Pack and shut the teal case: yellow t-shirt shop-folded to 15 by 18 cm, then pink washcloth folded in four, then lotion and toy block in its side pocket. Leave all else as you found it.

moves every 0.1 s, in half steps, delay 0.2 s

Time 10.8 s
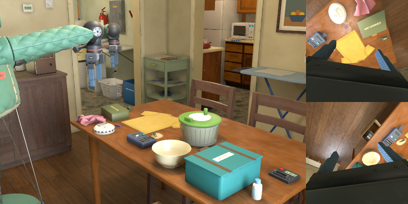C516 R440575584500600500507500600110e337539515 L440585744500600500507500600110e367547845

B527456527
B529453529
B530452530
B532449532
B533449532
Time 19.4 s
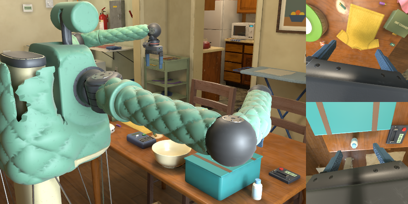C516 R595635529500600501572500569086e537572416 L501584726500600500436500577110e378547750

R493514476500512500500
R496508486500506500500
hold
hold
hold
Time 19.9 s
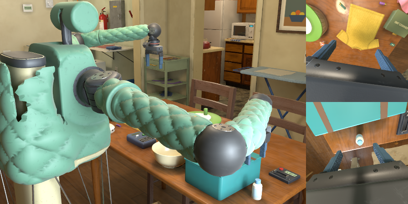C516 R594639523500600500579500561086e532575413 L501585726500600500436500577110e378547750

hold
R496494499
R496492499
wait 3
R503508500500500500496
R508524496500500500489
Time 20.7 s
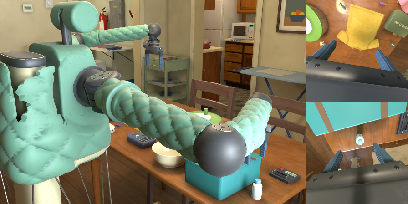C516 R594638523500600500579500561086e532575412 L501585726500600500436500577110e378547750

R514540493
R516552493500500500494
R511556496
R507558498500500500496
R501560498
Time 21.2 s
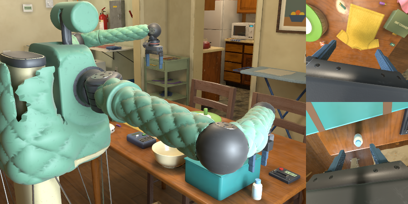C516 R598650521500600500579500561069e534574414 L501585726500600500436500577110e378547750

R498560499501500498496
R497554500
R497544500
R497534500
R497522500
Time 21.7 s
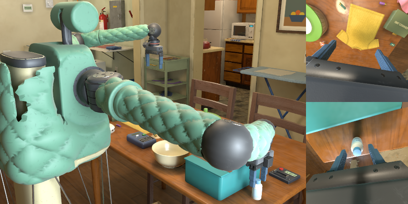C516 R598665521500600500579500561061e537573416 L501585726500600500436500577110e378547750

R497510500
hold
hold
hold
R497496500500500500496
hold
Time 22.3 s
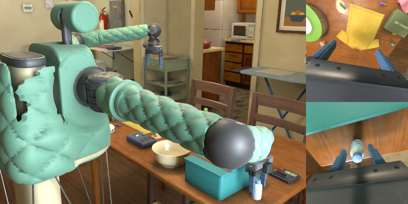C516 R598669521500600500579500561061e538573417 L501585726500600500436500577110e378547750

hold
R498496499498500499496
hold
R497496500500500500496
hold
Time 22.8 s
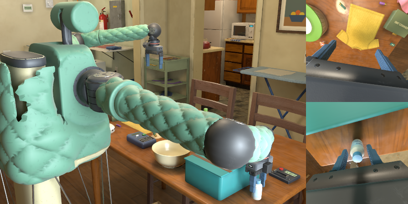C516 R598669521500600500579500561053e538573417 L501585726500600500436500577110e378547750

R497496500500500500496
hold
R497496500500500500496
hold
R497496500500500500496
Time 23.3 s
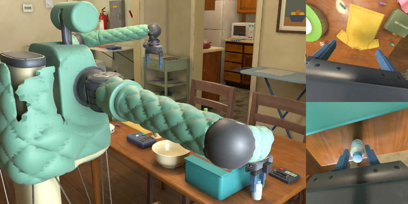C516 R598669521500600500579500561041e538573417 L501585726500600500436500577110e378547750

hold
R497496500500500500496
hold
R499496502500500500496
hold
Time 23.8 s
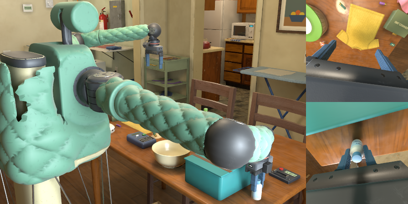C516 R598669521500600500579500561035e538573417 L501585726500600500436500577110e378547750

R498496499
hold
hold
hold
R497476500
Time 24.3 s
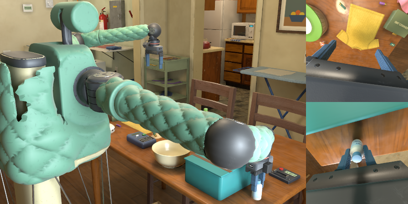C516 R598669521499600500579500561035e538573417 L501585726500600500436500577110e378547750

R499452502
R497426503e491506495
R499410504
R501406506
R501412506
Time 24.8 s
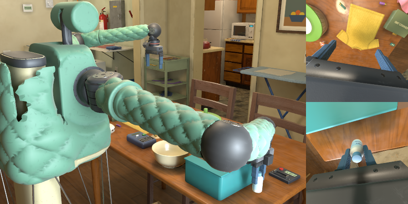C516 R598655522500600500579500561035e535574415 L501585726500600500436500577110e378547750

R502422510
R504430514500498500500
R507434529500492500500
R511436546500484500500
R516444565498482499500
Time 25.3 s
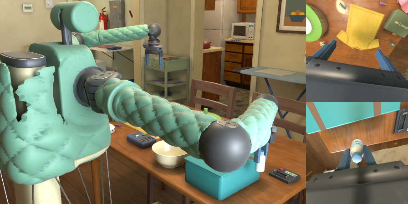C516 R599638524500600500579500562035e535574415 L501585726500600500436500577110e378547750

R519454581498482499500
R521470587500482500500
R522488586500484500500
R524496587501486498500e570472578
R525498593501486498500e572470588
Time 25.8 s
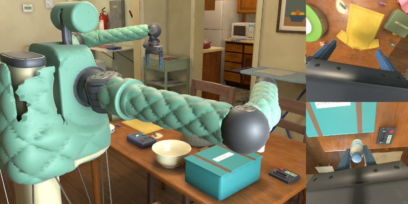C516 R606627545500600499567501574035e553567431 L501585726500600500436500577110e378547750

R528498601501484498500e573466597
R528500604501484498500
R530498602501486498500
R528502604500488500500
R528504601500486500500
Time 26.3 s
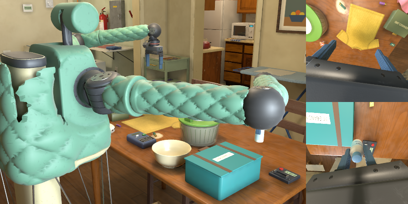C516 R614628571500600500556500583035e569560453 L501585726500600500436500577110e378547750

R526504597501486498500
R525506593501486498500
R522506583501486498500e538494599
R519508575501486498500e531494591
R516510565501486498500e527498584
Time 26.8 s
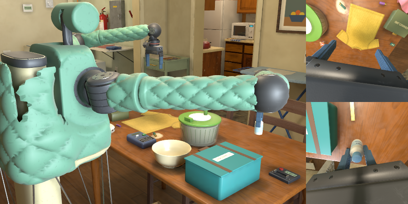C516 R621631597500600500545500589035e581558477 L501585726500600500436500577110e378547750

R511528559500488500500
R511546550500490500500
R507572545501490498500
R507582539501492498500
R502582525500492500500
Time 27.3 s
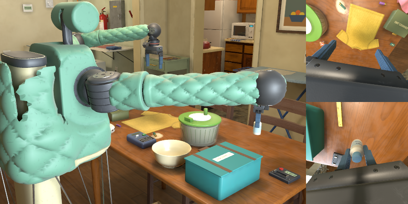C516 R625639611499600500536500593035e585559491 L501585726500600500436500577110e377547750

R501566511501494498500e508528538
R497556503501496498500
R498546499
R498544499
R498542499
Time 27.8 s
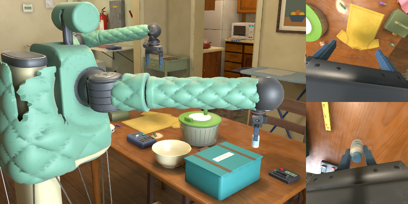C516 R626659616500600500531500595035e587567500 L501584726500600500436500577110e377547750

R497532500
R498524499
R498514499
R498506499
R497500500
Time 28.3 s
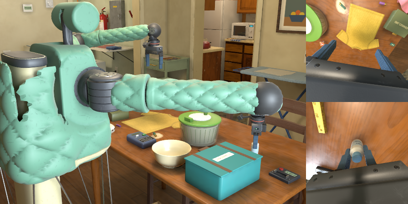C516 R626668615500600500531500595035e587571501 L501585726500600500436500577110e377547750

hold
hold
hold
R498498499500500500525
hold
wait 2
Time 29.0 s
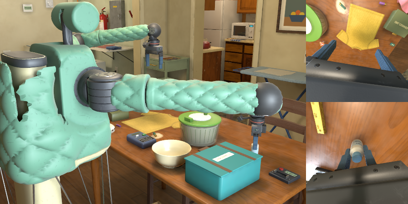C516 R626669616500600500531500595047e587571501 L501585726500600500436500577110e377547750

hold
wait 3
R497478500500500500503
R497458500500500500505
R496436499e502476507 Le514506501
R495426496500500500504
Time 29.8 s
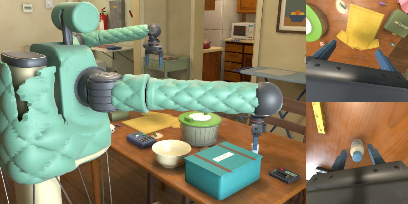C516 R626665616500600500531500595065e587570501 L501585726500600500436500577110e377547750

R494424498
R493426496498502499504
R488432495498504496500
R481432492497510495505
R462434484493516489500e497470495
